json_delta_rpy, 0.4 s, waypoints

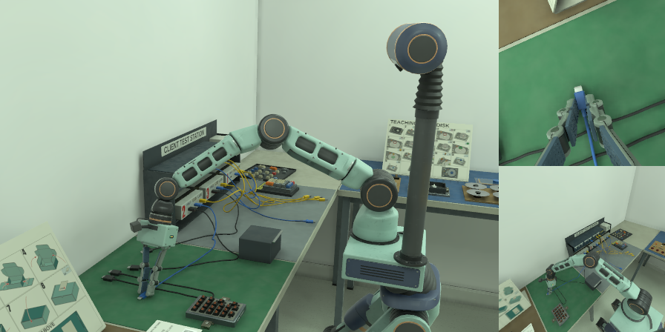R 608 372 826, 5 37 -93, 99 -14 0, 15. Base. Camera -61 1463 1536, 31 -91 -27, -94 -33 2

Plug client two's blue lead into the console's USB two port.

{"arm": {"position": {"x": 6.3, "y": -90.6, "z": 86.9}, "rotation": {"roll": -0.1, "pitch": 0.3, "yaw": -10.9}, "grip": 0.00}, "base": {"forward": 0.3, "left": 0.0, "turn_left": 0.0}}
